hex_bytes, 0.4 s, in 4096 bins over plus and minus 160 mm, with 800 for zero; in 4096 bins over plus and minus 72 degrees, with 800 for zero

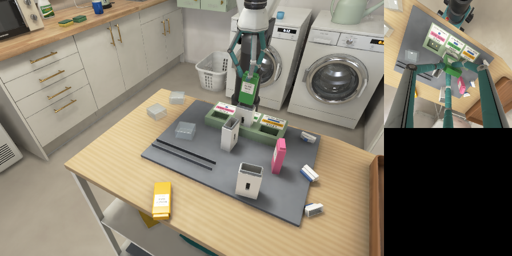R 167 360 692, 1 100 -1, 87 -1 -50, 19, tips 0 -14 197, 15 9 198, -14 9 199. Base. Camera 601, -2 64 77, 100 3 0

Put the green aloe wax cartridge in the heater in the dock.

8137DB8567B77EE7FFF97800800800800800800800800800800800800
